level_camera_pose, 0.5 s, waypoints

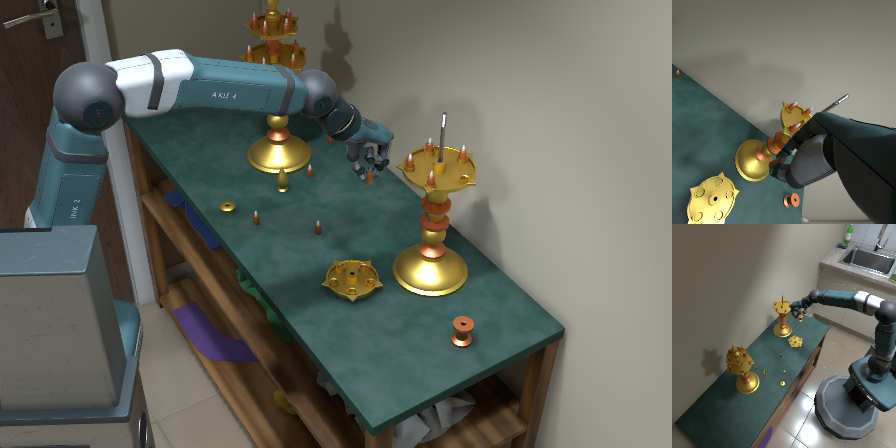R 61 978 1297, 0 100 0, 90 0 44, 0, tips 15 37 124, 16 59 125, 7 45 62. Base. Camera 1253, 0 65 76, 100 0 0
R515744574500600500590500544000t500500500i500500500m500500500 B500500500

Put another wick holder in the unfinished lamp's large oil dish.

R541730570500600500593500536000t501514495i502487495m500499501
